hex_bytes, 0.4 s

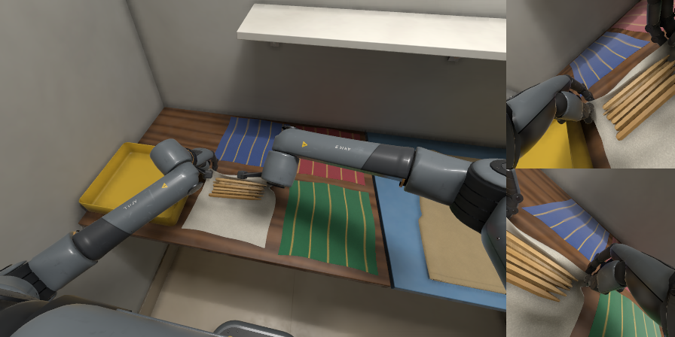R 61 584 428, 0 100 2, 17 -2 99, 0, tips 20 49 121, 25 64 123, 6 46 124, -14 43 56. L -145 587 457, 3 100 1, -26 2 -96, 0, tips 19 -58 118, 26 -71 124, 6 -37 119, -14 -42 56. Base. Head 11 50. Camera 628, 0 77 64, 100 0 0

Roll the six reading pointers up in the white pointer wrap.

7F47BF78F7177F7800FFF8008008008008008008008008008008008007F685E7888E47F37F1FFF800800800800800800800800800800800800800800800800800
